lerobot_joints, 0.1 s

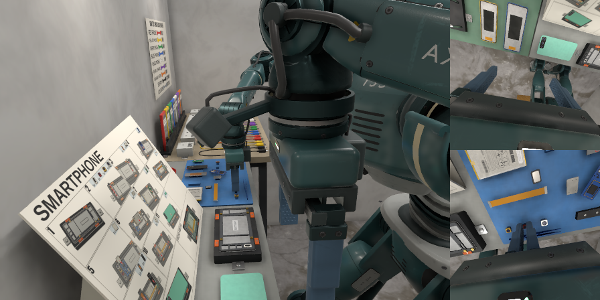R joints 101 58 -116 127 -96 74 -111, 349 -222 847, 0 -1 -100, 0 -100 1, 8. L joints 140 79 -112 129 114 -105 52, 301 315 1051, 0 0 -100, 0 -100 0, 110. Torso joints 343. Base. Camera 368 562 1248, 1 -94 -35, -100 1 -5
{"right_j1.pos": 100.8, "right_j2.pos": 57.5, "right_j3.pos": -116.0, "right_j4.pos": 127.3, "right_j5.pos": -95.6, "right_j6.pos": 73.6, "right_j7.pos": -110.6, "right_grip.pos": 7, "left_j1.pos": 139.8, "left_j2.pos": 78.5, "left_j3.pos": -112.1, "left_j4.pos": 128.7, "left_j5.pos": 114.5, "left_j6.pos": -104.9, "left_j7.pos": 51.5, "left_grip.pos": 100, "t1.pos": 343.1, "forward.pos": 0.0, "left.pos": 0.0, "turn_left.pos": 0.0}

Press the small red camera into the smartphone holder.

{"right_j1.pos": 100.8, "right_j2.pos": 57.5, "right_j3.pos": -116.0, "right_j4.pos": 127.3, "right_j5.pos": -95.6, "right_j6.pos": 73.6, "right_j7.pos": -110.6, "right_grip.pos": 0, "left_j1.pos": 139.8, "left_j2.pos": 78.5, "left_j3.pos": -112.1, "left_j4.pos": 128.7, "left_j5.pos": 114.5, "left_j6.pos": -104.9, "left_j7.pos": 51.5, "left_grip.pos": 100, "t1.pos": 343.1, "forward.pos": 0.0, "left.pos": 0.0, "turn_left.pos": 0.0}
